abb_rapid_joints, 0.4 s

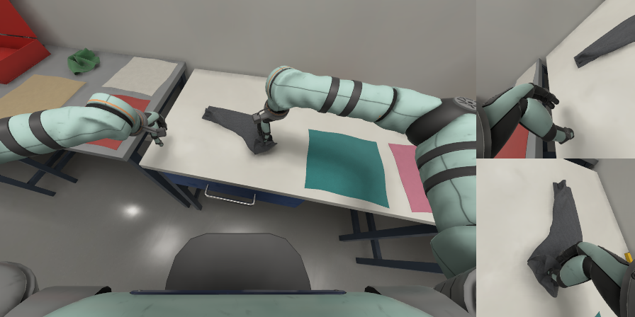R joints 81 48 -68 105 105 -100 84, 472 -91 879, -42 -16 -89, 84 31 -45, 0, tips 15 40 101, 18 51 105, 3 43 102. L joints 61 78 -55 131 74 -91 105, 475 243 903, 0 0 -100, -100 -10 0, 50, tips 13 -8 104, 18 -71 105, 4 -71 105. Torso joints 202. Base. Head 0 50. Camera 159 0 1306, 50 0 -87, 0 -100 0
T_ROB_R: MoveAbsJ [81.2,48.0,-67.7,104.6,105.0,-100.3,84.0], vmax, fine, tool0;
T_ROB_R: g_MoveTo 0.0;
T_ROB_R: Set_thumb [15.3,40.4,101.1];
T_ROB_R: Set_index [17.8,50.6,105.2];
T_ROB_R: Set_middle [2.8,43.3,102.2];
T_ROB_L: MoveAbsJ [61.5,77.9,-55.3,131.2,74.3,-91.3,105.4], vmax, fine, tool0;
T_ROB_L: g_MoveTo 50.0;
T_ROB_L: Set_thumb [12.6,-8.0,104.4];
T_ROB_L: Set_index [17.6,-70.6,105.4];
T_ROB_L: Set_middle [3.6,-70.5,105.2];
Set_torso [202.5];
Set_base [0.0,0.0,0.0];
Set_head [0.0,50.0];

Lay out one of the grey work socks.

T_ROB_R: MoveAbsJ [84.2,41.0,-69.6,89.1,114.1,-104.6,77.5], vmax, fine, tool0;
T_ROB_R: Set_thumb [18.1,66.7,83.5];
T_ROB_R: Set_index [16.4,25.2,92.3];
T_ROB_R: Set_middle [3.6,37.9,99.3];
T_ROB_L: g_MoveTo 50.4;
T_ROB_L: Set_thumb [12.6,-7.8,104.4];
T_ROB_L: Set_index [17.7,-71.4,105.1];
T_ROB_L: Set_middle [3.6,-71.2,105.2];
Set_base [0.2,0.2,0.0];
